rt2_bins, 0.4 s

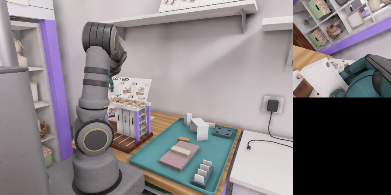R 418 286 239, 24 3 -97, 11 99 6, 9, tips 12 27 105, 21 48 106, 6 51 105. Base. Camera -244 -393 438, 80 54 -26, 56 -83 -2

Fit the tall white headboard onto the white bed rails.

0 129 127 126 135 129 130 255 128 128 128 128 128 128 128 128 128 128 128 128
